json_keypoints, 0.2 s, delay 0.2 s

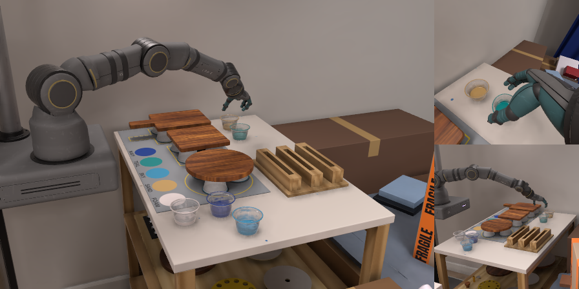R 655 334 120, -14 56 -81, 99 13 -8, 64, tips 13 1 105, 20 78 106, 5 78 106. Base. Camera 53 -1080 616, 33 86 -38, 94 -35 0
{"arm": {"points": [671.2, 266.8, 217.9, 613.0, 329.2, 123.6, 696.2, 339.8, 116.8], "thumb": [12.7, 1.2, 105.0], "index": [19.9, 77.8, 105.8], "middle": [5.1, 78.0, 105.8]}, "base": [0.0, 0.0, 0.000]}

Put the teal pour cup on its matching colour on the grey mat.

{"arm": {"points": [669.7, 256.3, 175.0, 629.9, 333.8, 78.3, 729.5, 319.8, 78.4], "thumb": [12.7, -10.7, 102.9], "index": [20.0, 89.0, 104.5], "middle": [5.1, 89.2, 105.1]}, "base": [0.0, -0.1, 0.000]}
